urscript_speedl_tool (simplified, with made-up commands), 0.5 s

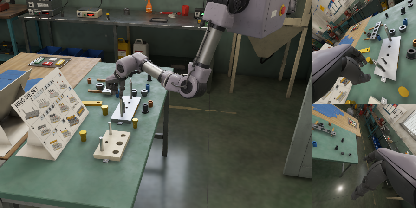R 345 492 1912, 0 100 0, -77 0 63, 96, tips 15 -12 123, 26 105 124, 5 106 125, -16 106 122, -40 102 103. L -178 689 1351, -3 100 3, 58 4 -81, 32, tips 15 -23 125, 23 -71 126, 5 -70 126, -11 -40 66, -27 -38 59. Base. Camera 869, 1 48 88, 100 -2 0

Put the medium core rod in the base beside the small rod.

right: speedl(in_tool([0.000, 0.000, 0.000, 0.00, 0.00, 0.00]), a=5)
right: rq_move(0)
right: set_thumb([0.000, 0.000, 0.000])
right: set_index([0.000, 0.000, 0.000])
right: set_middle([0.000, 0.000, 0.000])
right: set_ring([0.000, 0.000, 0.000])
right: set_little([0.000, 0.000, 0.000])
left: speedl(in_tool([-0.144, 0.129, 0.069, -0.05, 0.02, 0.00]), a=5)
left: rq_move(169)
left: set_thumb([0.000, 0.000, 0.000])
left: set_index([0.000, 0.000, 0.000])
left: set_middle([0.000, 0.000, 0.000])
left: set_ring([0.000, 0.000, 0.000])
left: set_little([0.000, 0.000, 0.000])
set_base([0.000, 0.000, 0.000])
